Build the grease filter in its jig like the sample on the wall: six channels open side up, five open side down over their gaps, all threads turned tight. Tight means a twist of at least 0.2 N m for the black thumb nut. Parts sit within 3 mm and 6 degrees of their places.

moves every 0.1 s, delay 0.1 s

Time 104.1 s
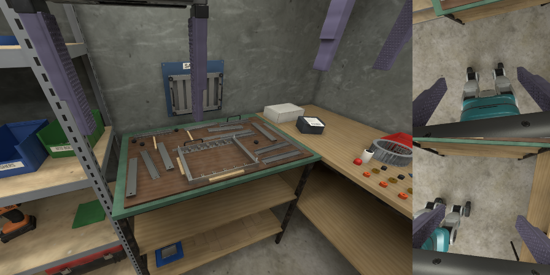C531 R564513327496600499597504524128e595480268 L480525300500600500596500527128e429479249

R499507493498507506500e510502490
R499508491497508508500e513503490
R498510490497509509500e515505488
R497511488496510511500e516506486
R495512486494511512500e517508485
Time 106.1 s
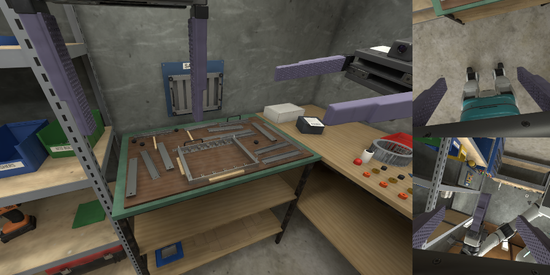C531 R531514314400506496504500400128e631517249 L480525300500600500596500527128e429479249

R492486536456513518500e506526512
R493489536454510518500e504526514
R494493536453507519500e503526514
R494498536451505520500e501525515
R493503535450503521500e499525517
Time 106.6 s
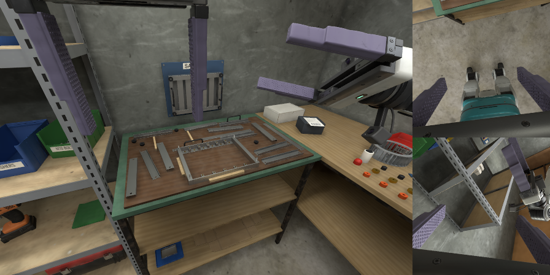C531 R528510333405478522504422437128e633531257 L480525300500600500596500527128e429479249

R491507534450501521500e498525517
R489512532450499521500
R487518530449498521500
R484522527449498521500
R483525525449498521500
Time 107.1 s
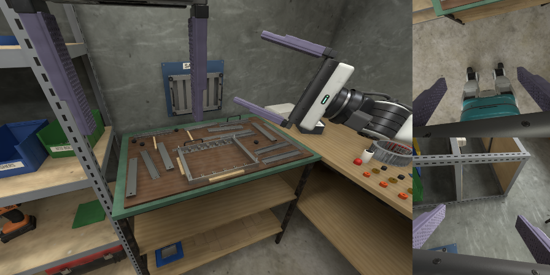C531 R522516349414473543537409517128e632542265 L480525300500600500596500527128e429479249

R481528523449497521500
R479532520449497520500
R476536515449498519500
R472539508449499517500e486512522
R470542501449499514500e485509522
